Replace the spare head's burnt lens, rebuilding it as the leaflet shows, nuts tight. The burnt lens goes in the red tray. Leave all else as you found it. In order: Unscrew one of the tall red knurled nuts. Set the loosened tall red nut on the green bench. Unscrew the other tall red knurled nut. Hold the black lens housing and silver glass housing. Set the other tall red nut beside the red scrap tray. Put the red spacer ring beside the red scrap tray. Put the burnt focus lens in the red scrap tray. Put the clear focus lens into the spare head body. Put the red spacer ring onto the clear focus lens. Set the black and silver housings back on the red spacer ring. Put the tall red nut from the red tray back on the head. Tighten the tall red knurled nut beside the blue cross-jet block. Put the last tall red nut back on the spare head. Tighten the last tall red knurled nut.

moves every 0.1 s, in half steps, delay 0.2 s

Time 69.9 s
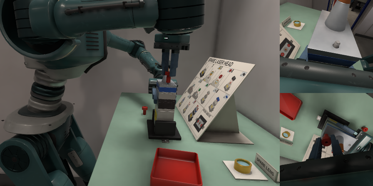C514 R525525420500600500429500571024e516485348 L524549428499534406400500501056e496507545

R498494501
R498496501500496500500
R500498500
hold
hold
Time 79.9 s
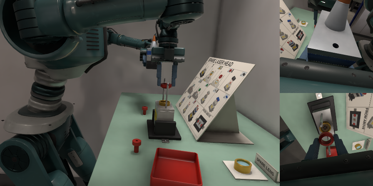C514 R525534430501599486600499501038e519479363 L515522478499534406400499500056e451492567

R524478401
R526494395
R526510395e464510412
R526526400e462518416
R522548413e467526434
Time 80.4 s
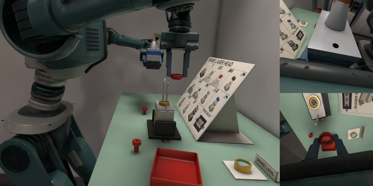C514 R530525408500599486600500501038e513475345 L514522478499534406400499500056e451492567

R518572431
R512590455
R507600476
R503606489
R501606497
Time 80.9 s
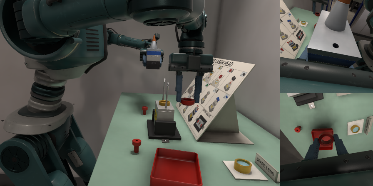C514 R535542390499599486600501501038e506483329 L514522478499534406400499500056e451492567

R500604500
R500596500
R500580500
R500560500
R498542501e503510505
